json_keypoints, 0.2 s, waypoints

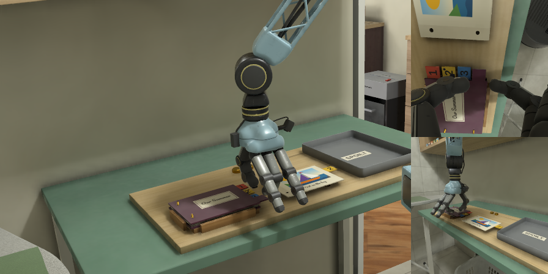R 412 461 68, 0 0 -100, -93 -36 0, 32, tips 0 -29 158, 30 125 157, 0 27 160, -30 125 157. Camera -702 654 574, 95 -6 -31, -10 -99 -9
{"arm": {"points": [412.3, 461.1, 187.9, 436.7, 470.4, 67.9, 387.9, 451.7, 67.9], "thumb": [0.0, -28.7, 157.8], "index": [30.3, 125.0, 156.7], "middle": [0.0, 26.9, 160.4], "ring": [-30.3, 124.8, 156.8]}}

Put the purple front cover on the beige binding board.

{"arm": {"points": [411.4, 461.0, 176.7, 435.6, 470.2, 56.7, 387.1, 451.7, 56.7], "thumb": [0.0, -28.8, 157.7], "index": [30.3, 125.0, 156.1], "middle": [0.0, 27.0, 160.3], "ring": [-30.3, 124.8, 156.7]}}
